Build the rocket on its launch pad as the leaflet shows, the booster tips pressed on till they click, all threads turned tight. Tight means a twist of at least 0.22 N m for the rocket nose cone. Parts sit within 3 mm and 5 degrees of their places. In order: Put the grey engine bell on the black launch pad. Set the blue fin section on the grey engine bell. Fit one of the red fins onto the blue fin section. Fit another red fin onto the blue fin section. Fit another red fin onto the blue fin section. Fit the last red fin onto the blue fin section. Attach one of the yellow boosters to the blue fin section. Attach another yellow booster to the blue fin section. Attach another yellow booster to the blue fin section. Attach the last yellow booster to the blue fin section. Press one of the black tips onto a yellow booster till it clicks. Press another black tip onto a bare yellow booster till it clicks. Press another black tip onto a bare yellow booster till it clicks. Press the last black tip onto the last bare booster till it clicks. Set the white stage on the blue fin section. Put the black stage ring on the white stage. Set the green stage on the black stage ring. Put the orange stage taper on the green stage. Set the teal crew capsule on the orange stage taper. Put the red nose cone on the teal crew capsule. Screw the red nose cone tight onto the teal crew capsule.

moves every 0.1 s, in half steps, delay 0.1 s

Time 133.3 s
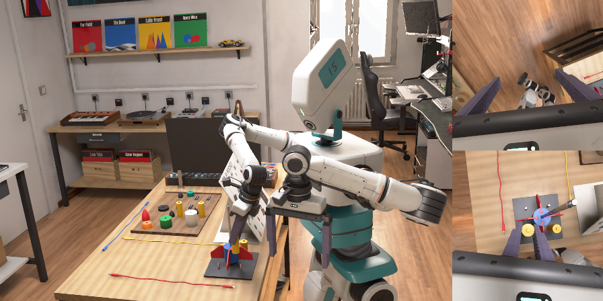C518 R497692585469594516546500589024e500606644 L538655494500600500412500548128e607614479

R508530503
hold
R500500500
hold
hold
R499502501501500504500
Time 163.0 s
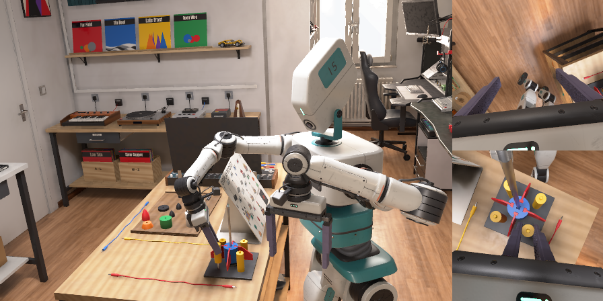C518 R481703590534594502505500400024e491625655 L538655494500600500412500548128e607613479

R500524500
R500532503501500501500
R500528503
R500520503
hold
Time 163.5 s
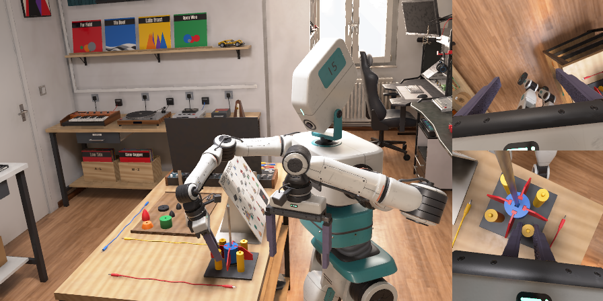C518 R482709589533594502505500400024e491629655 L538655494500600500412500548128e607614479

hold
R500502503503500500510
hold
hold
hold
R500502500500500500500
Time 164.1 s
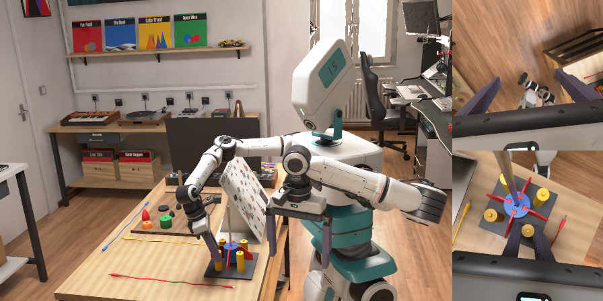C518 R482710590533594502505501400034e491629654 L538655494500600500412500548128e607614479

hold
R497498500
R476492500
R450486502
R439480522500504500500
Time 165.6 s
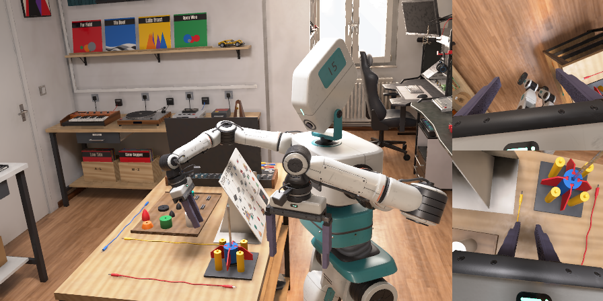C518 R462696632533594493478500402034e493622689 L538655494500600501412500548128e607614479

R482494602501518499500e525498561
R482498602501518499500e525498555
R480500601500518500500
R480508601500518500500
R480514601501516499500
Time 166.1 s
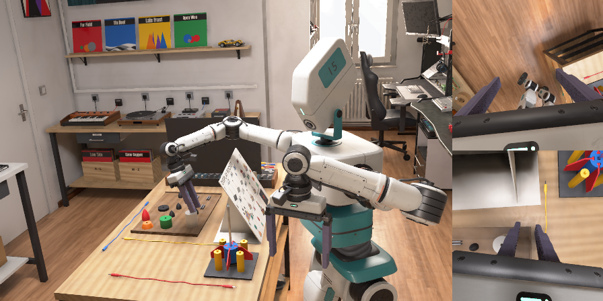C518 R456694660532594487461500408034e500623706 L538655494500600501412500548128e607613479

R480516601503518500500
R480518601501518501500
R482518602500518500500
R482520600500518500500
R482526594503516500500
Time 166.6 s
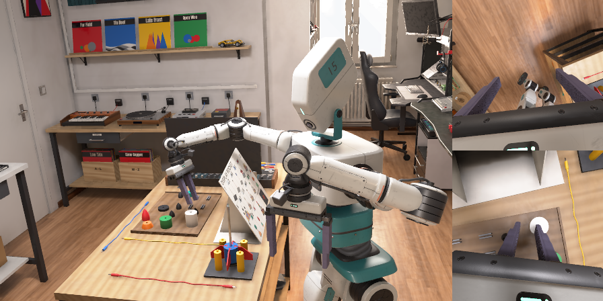C518 R451698688529594481446500416034e505627715 L538655494500600501412500548128e607613479

R486534586503514500500
R493542555501510501500e495514497
R500544521
R500528503
R500510500
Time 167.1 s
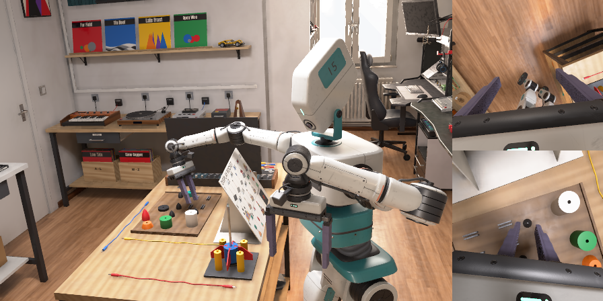C518 R449708706527594479437500422034e505632715 L538655494500600500412500548128e607614479

hold
hold
R504516496
R510534491
R512538489
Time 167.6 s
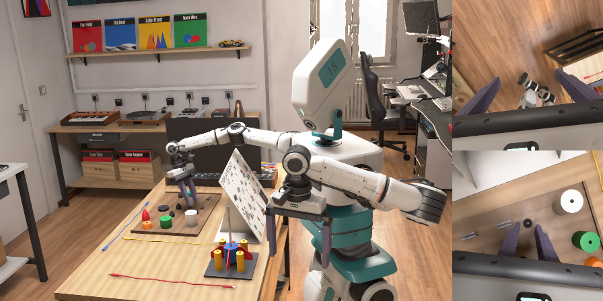C518 R449710706527594479437501422034e505633716 L538655494500600500412500548128e607614479

R510534491
R507528493
R506522495
R503512497
hold
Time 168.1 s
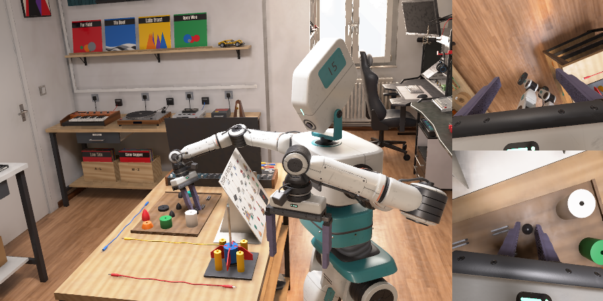C518 R452719704527594479437501422034e506636718 L538655494500600500412500548128e607614479

hold
R500500500500500500466
hold
hold
hold
hold
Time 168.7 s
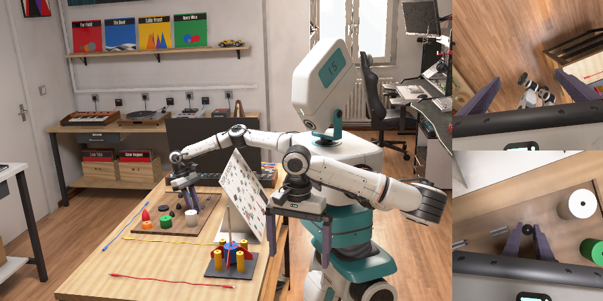C518 R452719704527594479437501422025e506636718 L538655494500600500412500548128e607614479

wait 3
R500482500
R499462501
R494440503
R492426497
R496434466500498497500
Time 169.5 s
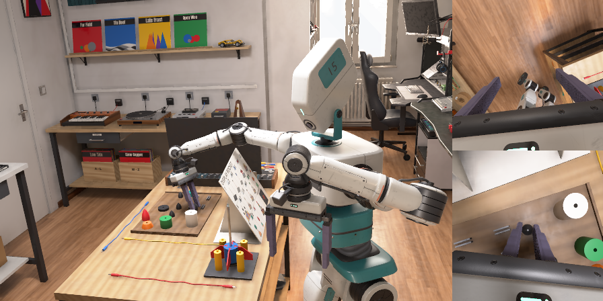C518 R451712704526594479437500422025e507633718 L538655494500600500412500548128e607614479

R505450428500496497500
R512470406500494500500
R515482397500494500500e492480488
R516486395499494499500e487482479
R514488393499494499500e484486474
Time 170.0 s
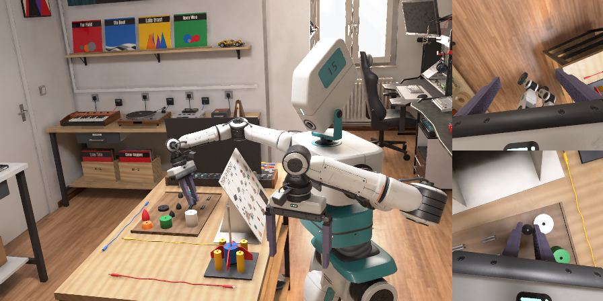C518 R453700685528594481440501420025e506627717 L538655494500600500412500548128e607613479

R514488393497494500500e482488471
R517488393497494500500
R517486393500494500500
R516488395500494500500
R518488395497496500500
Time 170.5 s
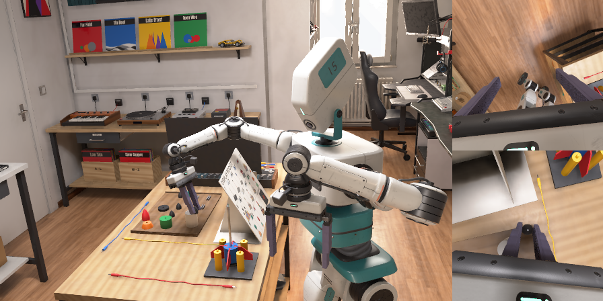C518 R457696656529594483445502416025e500624707 L538655494500600500412500548128e607613479

R524490395497494500500e479486449
R532488398499494501500
R541488402500494500500
R553492409499494499500
R565496417499494499500
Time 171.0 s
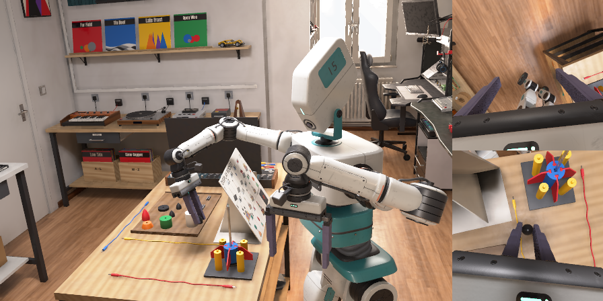C518 R465693627530594484450501414025e495620694 L538655494500600500412500548128e607613479

R575498428499494501500e497484476
R578500440499494501500e500484482
R562516461499496499500e498498489
R537528478e495510491
R516522491e496510496
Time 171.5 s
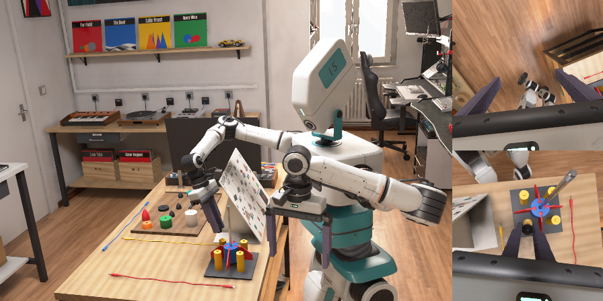C518 R483694610530594485454501411025e493618687 L538655494500600501412500548128e607614479

Re500502500
hold
hold
R499500501
hold
R499500501
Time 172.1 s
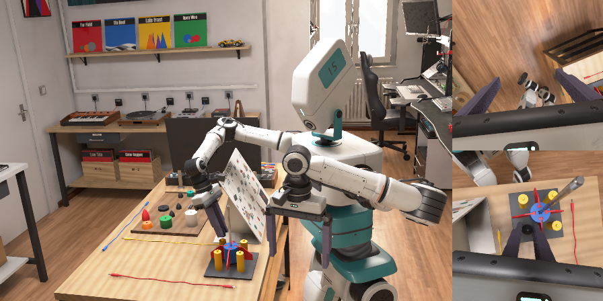C518 R485697608531594485455501411025e493619686 L538655494500600500412500548128e607614479

hold
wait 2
R497502500
R497506500501498501500
R499512501
R500516500
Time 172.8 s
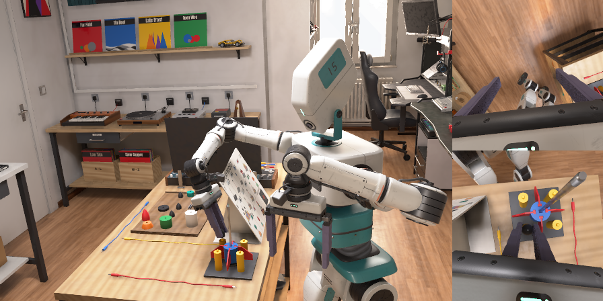C518 R485697609531594486455501411025e493619686 L538655494500600500412500548128e607614479

R500518500
R500520500
R499522501
R499526501
R500524503
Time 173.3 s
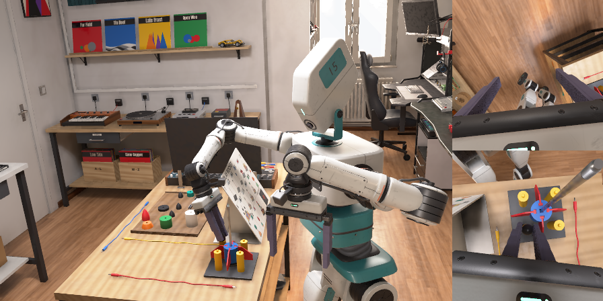C518 R485701608531594485455501411025e492621686 L538655494500600500412500548128e607614479

hold
R497512503
R497506503
R499504501
hold
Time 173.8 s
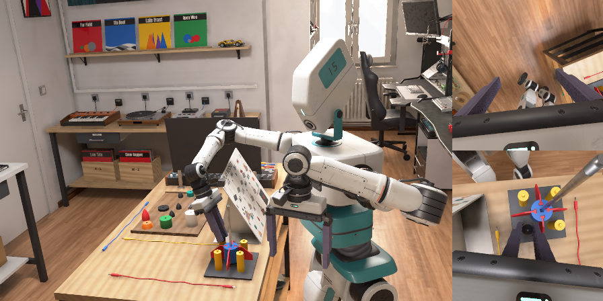C518 R485701608531594485455501411025e492621686 L538655494500600501412500547128e607614479

hold
R499504501501500501510
hold
hold
hold
hold
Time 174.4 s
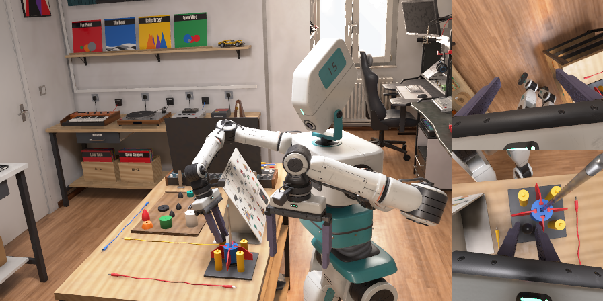C518 R485702609531594486455501411035e492621686 L538655494500600500412500548128e607614479

hold
R497486503
R487460506
R475440520500506500500
R467432535500514500500e517470533
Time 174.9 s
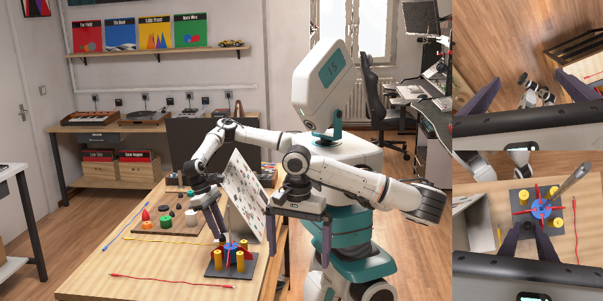C518 R483696610530594486455501411035e493620686 L538655494500600500412500548128e607614479

R460438552499524499500e520476546
R457454566500532500500e525484558
R456472574500536500500e526494562
R455482575500536500500e527500559
R453492577500538500500
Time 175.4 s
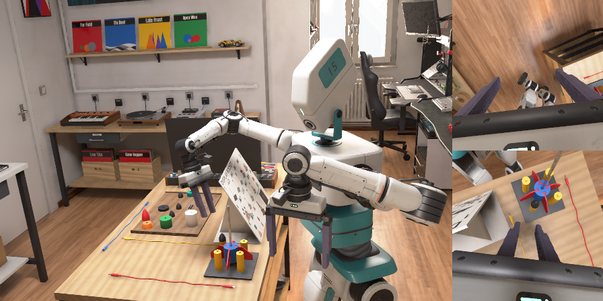C518 R472683626525594477432500426035e499615700 L538655494500600501412500548128e607614479

R455500578501538499500
R453508580501536499500
R452514581501536501500
R452520581501538501500
R452522581501538501500e525510534
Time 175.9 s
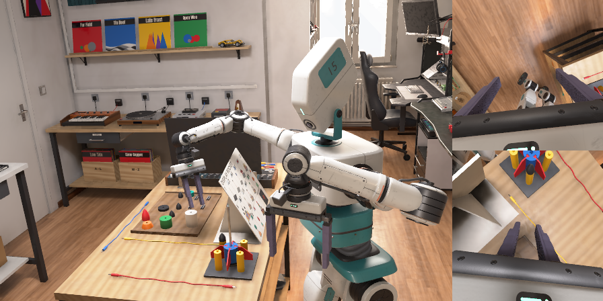C518 R459685648516594470411501455035e506618714 L538655494500600501412500548128e607613479

R452526581500536500500
R452524581500536500500
R452526581503538500500
R450526582501538501500
R452526584501538501500
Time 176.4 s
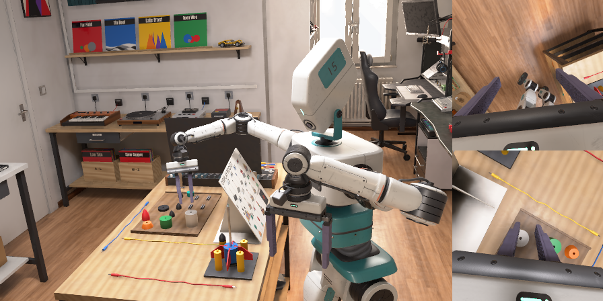C518 R446691670505594467401501489035e511623721 L538655494500600500412500548128e607614479

R452526584501538501500
R450524582501536501500e501506501
R450524582500536500500
R452526581501536501500
R453536577501536501500
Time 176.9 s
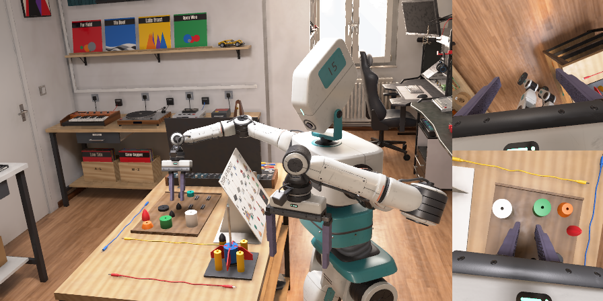C518 R432698694493594467403501524035e512626723 L538655494500600500412500548128e607614479

R461544559501528501500
R476550530501516501500
R488540508
R496518501501502501500
hold
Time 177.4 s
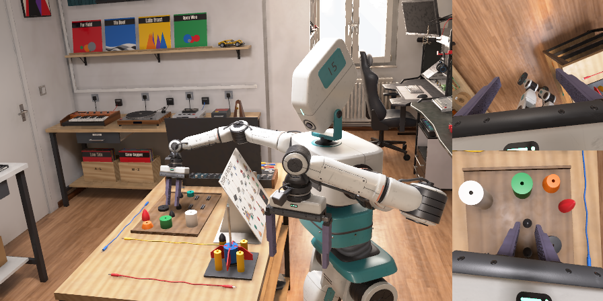C518 R425709704487594469409501540035e508632719 L538655494500600500412500548128e607614479

hold
hold
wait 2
R501500499
hold
hold
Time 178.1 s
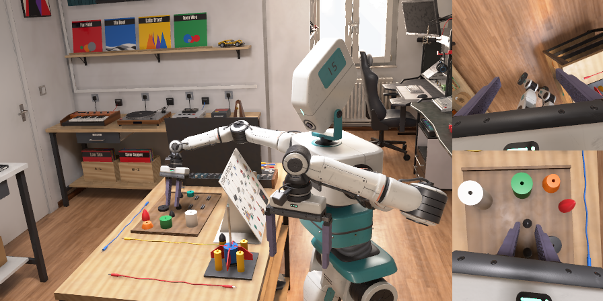C518 R425709704487594469409500541035e508632720 L538655494500600500412500548128e607614479

R500498500
hold
R499502499
R497518494
R496534490
R495538488
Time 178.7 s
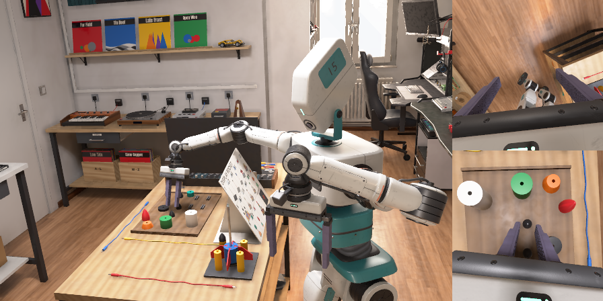C518 R425710703486594469409500541035e508632719 L538655494500600500412500548128e607614479

R495534488
R495528491
R497522494
hold
hold
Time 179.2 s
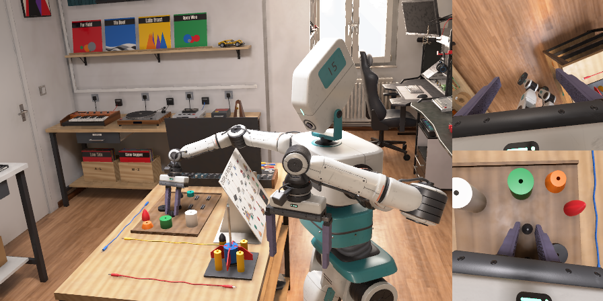C518 R424719701487594469409500541035e506636717 L538655494500600500412500548128e607614479

R500500500
R500500500500500500465
hold
R500500500
hold
hold
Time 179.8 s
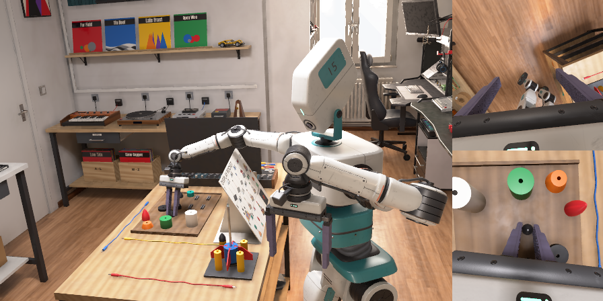C518 R424719700486594469409500541025e506636717 L538655494500600500412500548128e607614479

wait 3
R500484500
R501464501
R504442504
R508430503500498500500e511462512
R521436476499486499500e516464512
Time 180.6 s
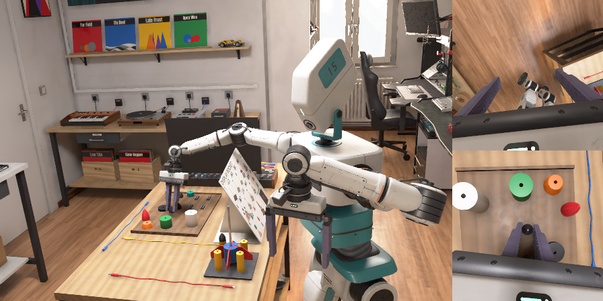C518 R424712701486594470409500541024e507633718 L538655494500600500412500548128e607614479

R534450442499476499500
R542470422501468499500
R546484410500466500500
R546492405499464499500
R546494405499464499500
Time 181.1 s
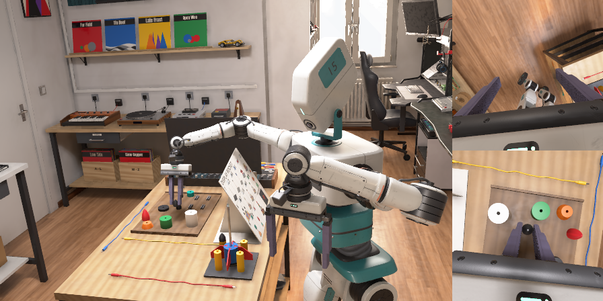C518 R433701685493594468402500519024e511626722 L538655494500600500412500548128e607613479

R548492403499464499500e488486484
R549492405499464499500
R547492406499464499500
R546492408499464499500
R546492408499464499500
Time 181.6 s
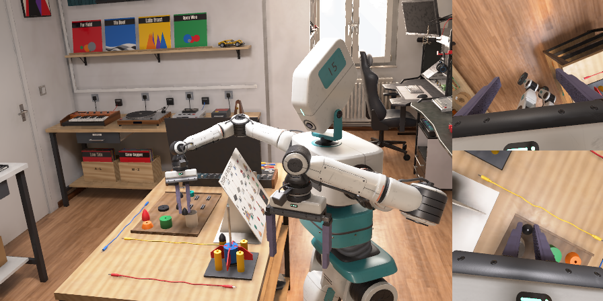C518 R446699659505594467401500485024e508624717 L538655494500600500412500548128e607614479

R547492406499464499500e474486459
R547492406499464499500e471486453
R546492408499464499500e472486448
R546492408499464499500
R546492408499464501500
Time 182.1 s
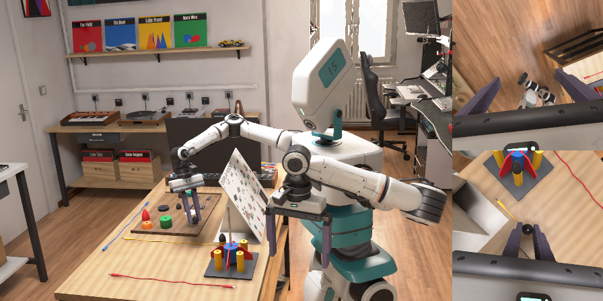C518 R459696634517594471412501452024e500620705 L538655494500600500412500548128e607613479

R546492408499464501500
R545492409499466499500
R545492409499466499500
R545492409500464500500e483494418
R546494410500466500500e488494414
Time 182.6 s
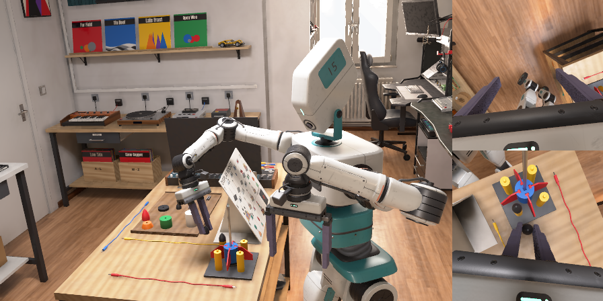C518 R472694608526594478433501426024e493619686 L538655494500600500412500548128e607614479

R543498416497468500500e490500415
R530512438497476500500
R518524463500486500500
R508520485500494500500
R502506496
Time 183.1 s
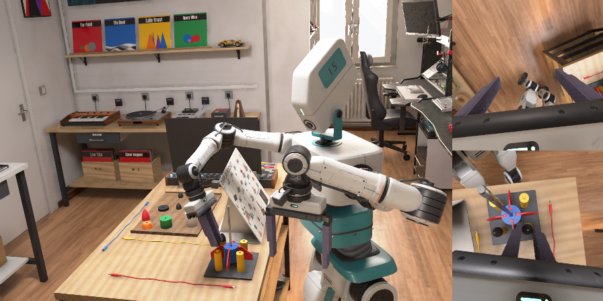C518 R481696589531594485454501411024e491620667 L538655494500600500412500548128e607614479

hold
hold
R497502500500500503500
R496504501
R497508503
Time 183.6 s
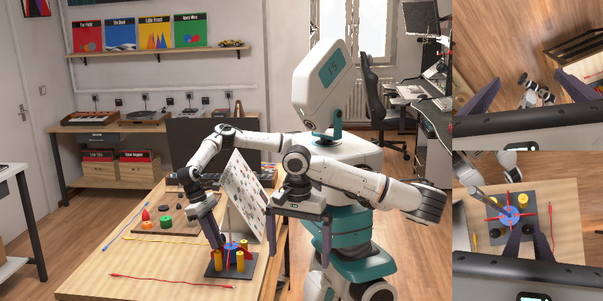C518 R481697589531594485455501411024e491621666 L538655494500600500412500548128e607614479

R499514501
R500520500
R500522500
R500522500
R499526501501500501500
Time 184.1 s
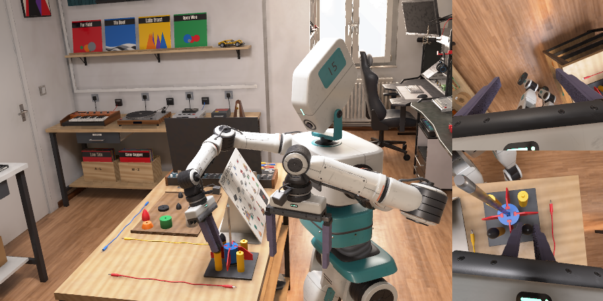C518 R481700589531594485455500411024e490622666 L538655494500600500412500548128e607614479

R499524501
R499516501
R499510501
R499504501
hold
